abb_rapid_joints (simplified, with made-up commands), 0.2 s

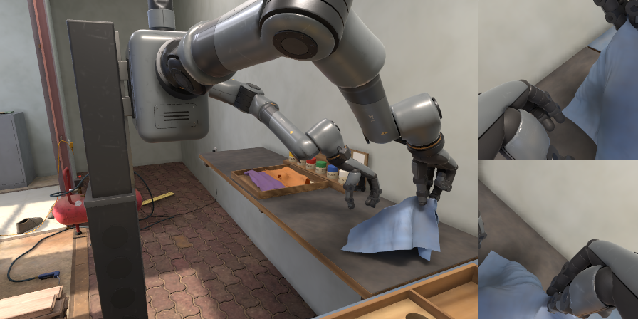R joints 41 99 -68 116 59 -29 45, 549 -394 960, -1 0 -100, 99 11 -1, 0, tips 15 40 125, 24 54 125, 6 53 126, -14 43 56. L joints 74 4 -93 77 34 -65 102, 524 -236 892, -2 -12 -99, -99 12 0, 44, tips 17 -16 123, 26 -77 124, 6 -77 125, -13 -40 66. Torso joints 711. Base. Camera -77 -822 1218, 36 90 -25, 93 -38 -1
T_ROB_R: MoveAbsJ [41.1,98.7,-67.7,116.2,58.9,-29.1,44.7], v10, fine, tool0;
T_ROB_R: g_MoveTo 0.0;
T_ROB_R: Set_thumb [15.0,40.0,124.9];
T_ROB_R: Set_index [24.1,53.7,125.3];
T_ROB_R: Set_middle [5.6,53.1,126.1];
T_ROB_R: Set_ring [-13.6,42.7,56.1];
T_ROB_L: MoveAbsJ [74.2,3.7,-92.6,76.5,34.4,-65.2,101.6], v10, fine, tool0;
T_ROB_L: g_MoveTo 44.0;
T_ROB_L: Set_thumb [16.5,-16.3,123.2];
T_ROB_L: Set_index [26.3,-76.8,124.5];
T_ROB_L: Set_middle [5.6,-76.7,124.8];
T_ROB_L: Set_ring [-13.1,-40.0,66.4];
Set_torso [710.9];
Set_base [0.0,0.0,0.0];

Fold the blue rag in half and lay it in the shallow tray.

T_ROB_R: MoveAbsJ [41.2,98.8,-67.7,116.2,59.0,-29.1,44.6], v10, fine, tool0;
T_ROB_R: Set_thumb [19.2,66.2,115.0];
T_ROB_R: Set_index [22.9,41.7,120.5];
T_ROB_R: Set_middle [5.6,40.9,119.6];
T_ROB_R: Set_ring [-13.5,42.8,56.0];
T_ROB_L: MoveAbsJ [74.4,3.9,-92.6,76.5,34.9,-64.7,102.0], v10, fine, tool0;
T_ROB_L: g_MoveTo 45.1;
T_ROB_L: Set_thumb [16.6,-14.3,123.2];
T_ROB_L: Set_index [26.3,-78.9,124.5];
T_ROB_L: Set_middle [5.6,-78.8,124.8];
T_ROB_L: Set_ring [-13.3,-40.8,66.1];
